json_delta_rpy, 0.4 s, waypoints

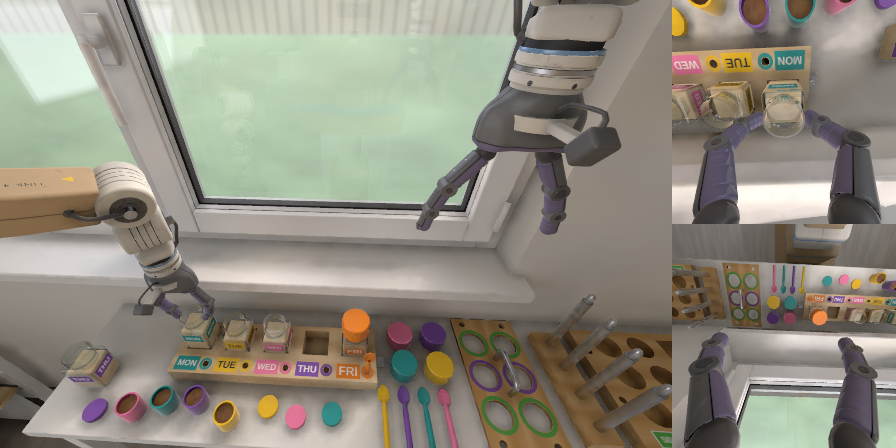R 375 -163 446, 0 0 -100, 0 100 0, 126, tips 0 -74 146, 0 74 147. L 435 331 135, 1 0 -100, 0 100 0, 43, tips 0 30 146, 0 -30 147. Base. Camera 107 6 645, 79 4 -61, 5 -100 0

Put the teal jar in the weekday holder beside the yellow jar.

{"right": {"position": {"x": 0.1, "y": 0.1, "z": 0.0}, "rotation": {"roll": 0.1, "pitch": -0.1, "yaw": 0.0}}, "left": {"position": {"x": 0.1, "y": -0.3, "z": -20.3}, "rotation": {"roll": 0.0, "pitch": -0.1, "yaw": 0.0}, "grip": 0.23, "thumb": {"thumb_x": 0.0, "thumb_y": -14.7, "thumb_z": -4.0}, "index": {"index_x": 0.0, "index_y": 19.6, "index_z": -5.9}}, "base": {"forward": 0.2, "left": -0.1, "turn_left": 0.0}}
